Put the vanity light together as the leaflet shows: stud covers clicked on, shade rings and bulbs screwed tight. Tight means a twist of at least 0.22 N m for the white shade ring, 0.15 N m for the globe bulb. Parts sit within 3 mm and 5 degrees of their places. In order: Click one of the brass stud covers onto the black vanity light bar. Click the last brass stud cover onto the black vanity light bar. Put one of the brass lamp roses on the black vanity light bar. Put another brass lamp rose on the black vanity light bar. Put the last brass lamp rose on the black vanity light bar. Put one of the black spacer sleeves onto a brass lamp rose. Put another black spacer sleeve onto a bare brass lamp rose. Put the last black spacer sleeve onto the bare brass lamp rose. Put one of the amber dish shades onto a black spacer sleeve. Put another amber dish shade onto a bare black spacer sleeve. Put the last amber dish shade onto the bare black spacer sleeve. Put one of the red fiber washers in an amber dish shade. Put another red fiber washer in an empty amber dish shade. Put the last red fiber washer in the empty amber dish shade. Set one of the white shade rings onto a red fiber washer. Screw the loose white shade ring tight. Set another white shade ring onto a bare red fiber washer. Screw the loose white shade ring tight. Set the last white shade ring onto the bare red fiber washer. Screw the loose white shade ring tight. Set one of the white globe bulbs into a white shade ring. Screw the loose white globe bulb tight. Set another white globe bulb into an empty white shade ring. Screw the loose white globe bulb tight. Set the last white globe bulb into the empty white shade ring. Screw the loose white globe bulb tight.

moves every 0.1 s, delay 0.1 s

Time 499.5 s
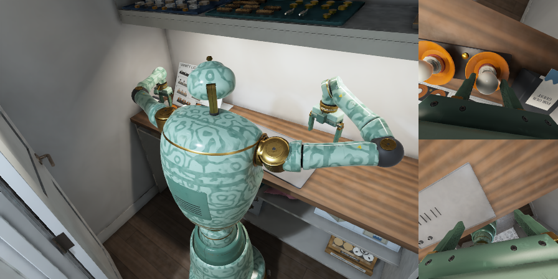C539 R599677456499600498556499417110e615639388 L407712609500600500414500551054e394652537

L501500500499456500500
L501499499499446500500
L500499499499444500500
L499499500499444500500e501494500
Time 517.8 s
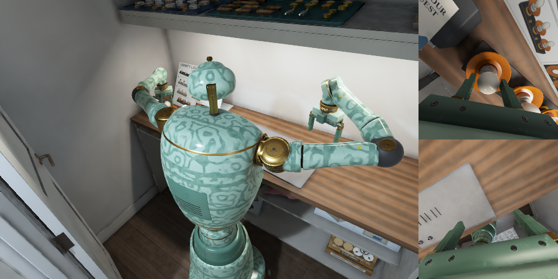C539 R599677456499600498556499417110e615639388 L407713609500600500600500509053e394651538

L500500499500445500500
L500499499499445500500
L499499499499445500500
L500499500499446500500
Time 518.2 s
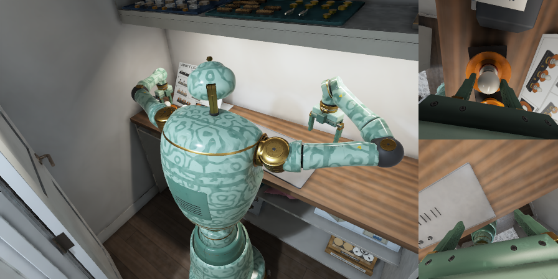C539 R599677456499600498556499417110e615639388 L407713609500600500561500579053e394649538

L500500500499446500500
L500500500499445500500
L500500500500446501500
L500499499500462501500
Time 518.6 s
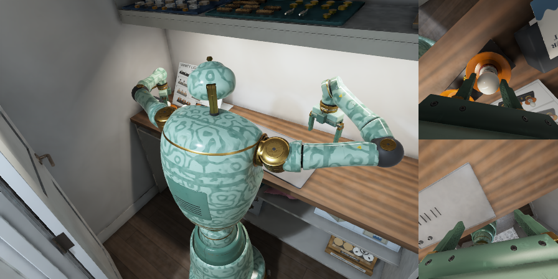C539 R599677456499600498556499417110e615639388 L407713609500600500485500599053e395649538

L500499499500483500500
hold
L500500500500500500485
hold
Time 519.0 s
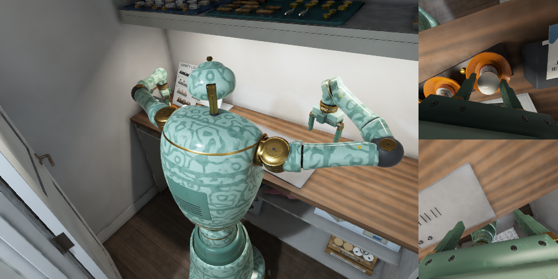C539 R599677456499600498556499417110e615639388 L407713609500600500461500592053e394649538

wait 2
L500499499500501500494
L500499499500516500500
L500499499501537499500e499498500
L500499499501550499500
